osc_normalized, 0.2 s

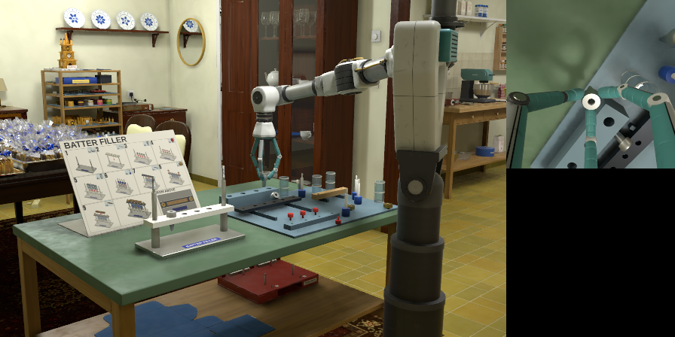R 643 -544 83, 0 1 -100, -94 34 0, 21, tips 0 -16 199, 15 9 199, -15 9 199. Base. Camera -200 1322 507, 42 -89 -19, -90 -43 0

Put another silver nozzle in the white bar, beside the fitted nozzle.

[0.001, -0.002, 0.002, 0.000, 0.000, 0.000, 0.93, 0.000, 0.000, 0.000, 0.000, 0.000, 0.000, 0.000, 0.000, 0.000, 0.000, 0.000, 0.000]
